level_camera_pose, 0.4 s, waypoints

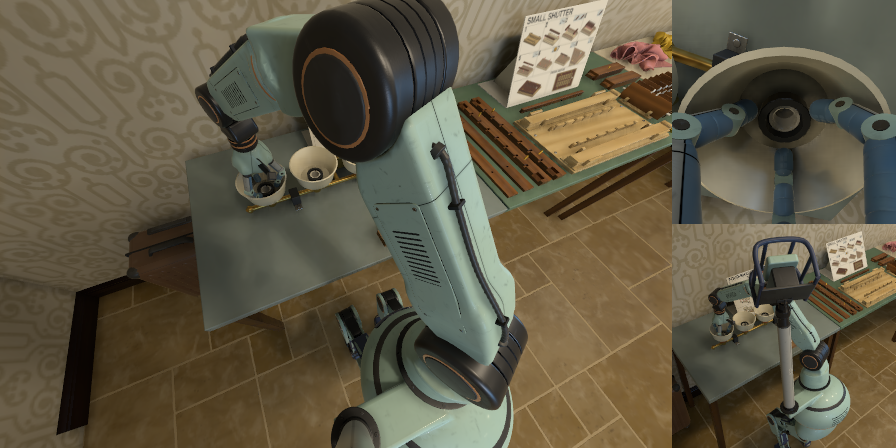R -204 510 397, 0 100 -1, -98 0 -21, 50, tips 0 -34 146, 29 16 147, -29 16 146. Base. Head -22 62. Camera 625, 0 88 47, 100 0 0
R449627349500600499402500479050t500500500i500500500m500500500 B500500500 E500500

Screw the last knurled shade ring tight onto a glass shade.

R449628349500600500460499408051
